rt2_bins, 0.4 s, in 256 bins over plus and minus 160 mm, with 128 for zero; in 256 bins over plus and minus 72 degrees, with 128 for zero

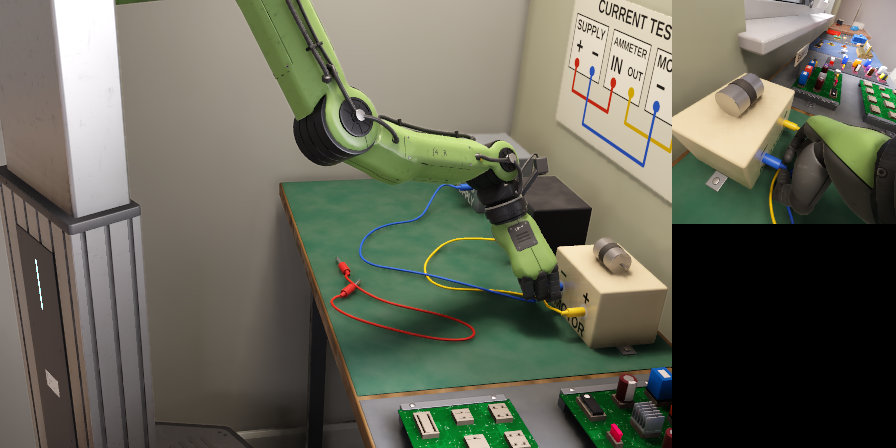R 422 -514 37, 40 1 -92, -43 -88 -19, 4, tips 17 33 106, 18 60 107, 6 44 70, -10 40 63. Base. Camera -580 -1092 670, 62 65 -43, 74 -67 4

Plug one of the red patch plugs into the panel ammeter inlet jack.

0 126 130 130 128 128 130 219 128 127 128 128 128 128 128 128 129 128 128 128 128 128 128
